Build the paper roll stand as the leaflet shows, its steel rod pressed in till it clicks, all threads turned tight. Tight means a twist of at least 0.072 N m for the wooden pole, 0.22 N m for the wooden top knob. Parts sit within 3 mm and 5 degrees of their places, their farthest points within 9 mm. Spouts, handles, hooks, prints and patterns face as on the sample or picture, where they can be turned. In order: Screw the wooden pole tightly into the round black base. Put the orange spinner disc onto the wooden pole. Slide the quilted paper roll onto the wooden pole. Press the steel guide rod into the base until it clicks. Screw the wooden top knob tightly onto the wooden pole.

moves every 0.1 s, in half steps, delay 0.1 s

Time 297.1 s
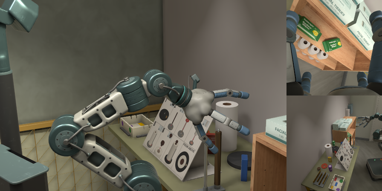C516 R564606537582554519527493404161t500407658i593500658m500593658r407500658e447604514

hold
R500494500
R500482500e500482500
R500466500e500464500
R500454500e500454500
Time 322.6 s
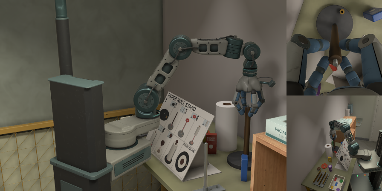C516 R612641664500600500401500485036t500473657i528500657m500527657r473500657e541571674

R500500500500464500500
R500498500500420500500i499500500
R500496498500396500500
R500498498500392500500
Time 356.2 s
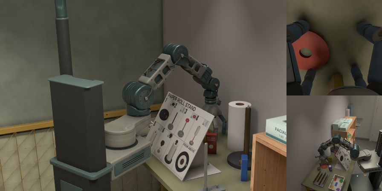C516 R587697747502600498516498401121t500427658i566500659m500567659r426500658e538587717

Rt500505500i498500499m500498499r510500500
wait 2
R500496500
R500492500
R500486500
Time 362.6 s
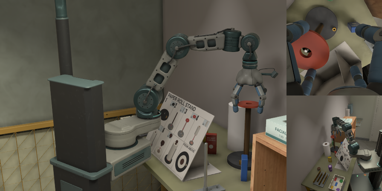C516 R608630650501600499412500453120t500427658i565500658m500566658r426500658e538570669

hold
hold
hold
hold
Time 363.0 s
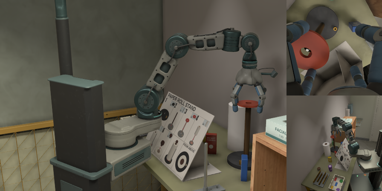C516 R608630650501600500412500453120t500427658i565500658m500566658r426500658e538569668

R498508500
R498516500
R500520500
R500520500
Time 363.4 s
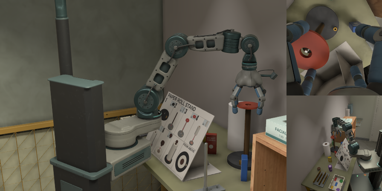C516 R608632650501600500412500453120t500427658i565500658m500566658r426500658e538569669

R500520500
R500520500
R500522500
R500526500
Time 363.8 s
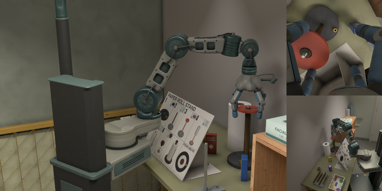C516 R608638650501600500412500453120t500427658i565500658m500566658r426500658e538569669

R498540500504504498500
R494556501508508497500
R492566501510514497500
R492570501512516497500
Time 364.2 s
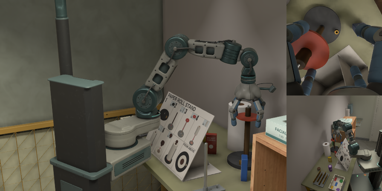C516 R607647651502600503410503457120t500427658i565500658m500566658r426500658e538570668

R494572501508510497500
R498574498504504498500
R500574500
R500574500
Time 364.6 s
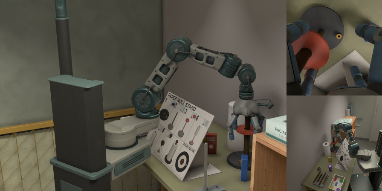C516 R606663651503600508407506463120t500427658i565500658m500566658r426500658e539572666

R500572500
R500572500
R500572500
R500572500
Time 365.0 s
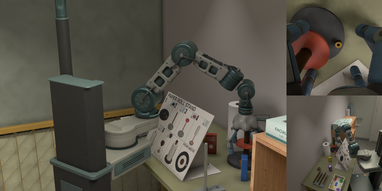C516 R606681651503600508407506463120t500427658i565500658m500566658r426500658e546578664

R498560500
R500546500
R500532500
R500524500
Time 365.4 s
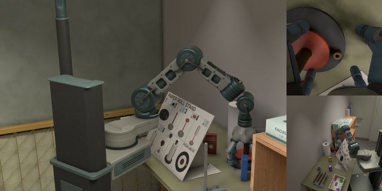C516 R606692651504600508407506463120t500427658i565500658m500566658r426500658e550582663

hold
R500502500
hold
hold
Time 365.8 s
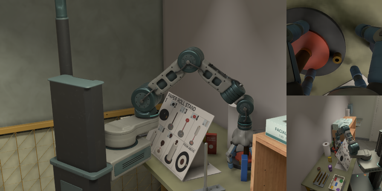C516 R606693651504600508407506463120t500427658i565500658m500566658r426500658e551583663

Rt500503501i503500501m500502501r504499501
Rt500498501i516500500m500508501r496500501
Rt500492502i539500493m500515501r472500495
Rt500483500i546500487m500518500r457500485
Rt500486499i539500483m500519498r464500485
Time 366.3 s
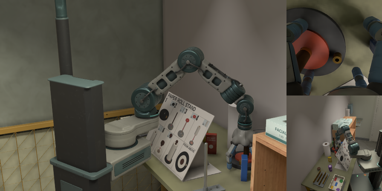C516 R606693651504600508407506463137t500421659i590500657m500576660r410500657e550583663

Rt500491499i524500485m500514498r479500488
Rt500495499r489500492
Ri506500494r492500494
Rr495500495
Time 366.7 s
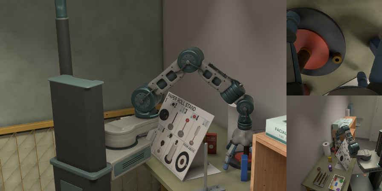C516 R606693651504600508407506463161t500407658i622500640m500593658r379500641e550583663

R498492496t500504500m500495500
R495476490t500505500
R495458486t500511500m500489500
R494448484t500511500m500489500
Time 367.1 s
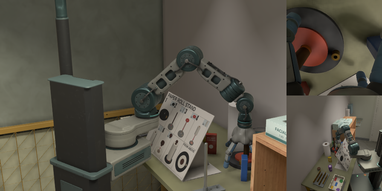C516 R606688649504600508407507463155t500414658i624500639m500587658r376500638e548580662

R495434488496498498500t500511499m500489499
R495418492489496495500t500510499m500490499
R496404500483494492500t500503500m500499500
R498396502481494490500t500509501i499500501m500486501r501500501
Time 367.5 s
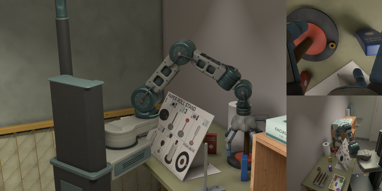C516 R605671647508600501409508460130t500426657i624500638m500575657r376500638e539573667

R499392508479492490500t500504500i500500499m500495500r500500499
R500392520477490490500
R500400542477484488500t500508500i499500501m500489500r501500501
R501414568474478487500t500499500i501500499m500501500r499500500
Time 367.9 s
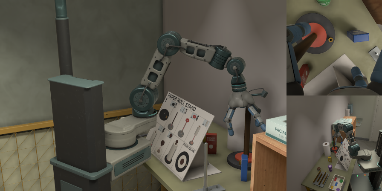C516 R605649651517598486413509451116t500432658i623500638m500568658r377500638e526566677

R501434586475474489500t500498500
R502454600477472488500
R505466608479470488500
R503470610481470488500
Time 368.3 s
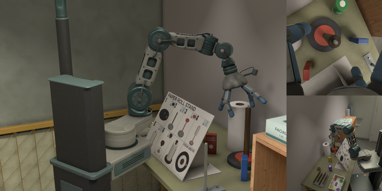C516 R606637671531592475426506433120t500431658i624500638m500570658r376500638e516564689

R501472610480470486500
R501474608480472486500
R503474604482474486500
R504474598484474486500
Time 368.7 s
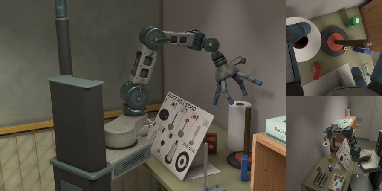C516 R607631694545584471442503418120t500431658i624500638m500570658r376500638e511565698

R502480582487478489500
R500486560489484491500
R502492534
R501496514498496498500
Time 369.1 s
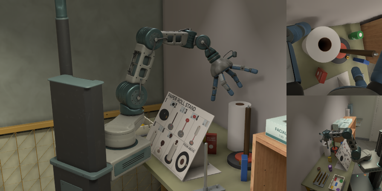C516 R607627708554579471453500412120t500431658i624500638m500570658r376500638e509566704

hold
hold
hold
R506518495
R511536493
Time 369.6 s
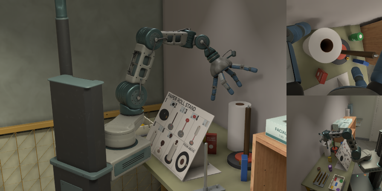C516 R607627708555579471454500411120t500431658i624500638m500570658r376500638e509566704

R515552490502502498500
R517560492t500505500m500496500
R514560495e515514509
R510556495
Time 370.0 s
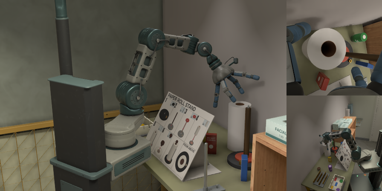C516 R611639707555578471453501412116t500433658i624500638m500568658r376500638e513568705

R504552498i500500501m500498500
R502550498t500504500i498500502m500494500r503500503
R502546500t500502500i499500501m500498500r501500500
R500536500t500499500i501500500r499500499
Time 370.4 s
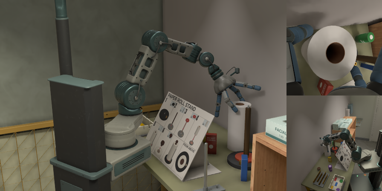C516 R612650706555578471453500412108t500437658i623500639m500564658r377500639e516570706

R498520500i501500499
Rr499500499
R500500500
Rt500505500m500496500
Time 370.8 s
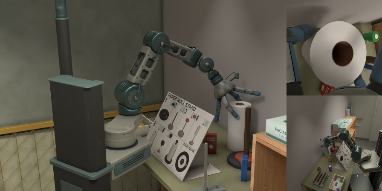C516 R612654706555578471453501412110t500436658i624500638m500564658r376500638e516571707

hold
Rt500505500m500496500
Rt500505500m500496500
Rt500505500m500495500
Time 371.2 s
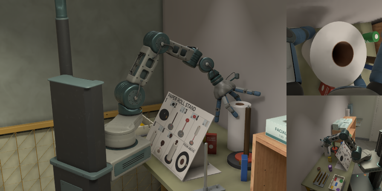C516 R612654706555578471453501412100t500441658i624500638m500560658r376500638e517571707

Rt500501500
Rt500502500r501500501
Rt500504499i496500503m500494499r505500504
Ri494500505r506500506
Rt500505499i493500506m500493499r507500506
Ri493500505r507500505
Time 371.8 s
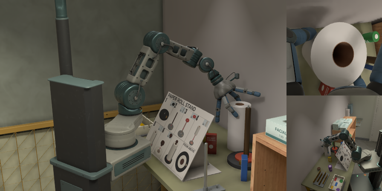C516 R612654706555578471453501412096t500443657i620500642m500558658r381500642e517571707

Rt500504500i493500505r504500503
Ri493500505r504500503
R500496500i494500504r505500504
R500480500500494500500
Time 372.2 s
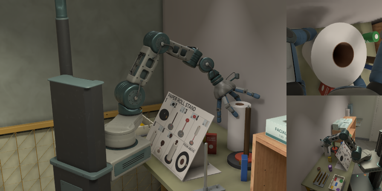C516 R612654706555578471453501412095t500444657i612500648m500558657r387500647e516571707

R500460498500488500500i497500502r501500500
R499442490502482502500r497500497
R499428486504478504500
R500414478509474505500
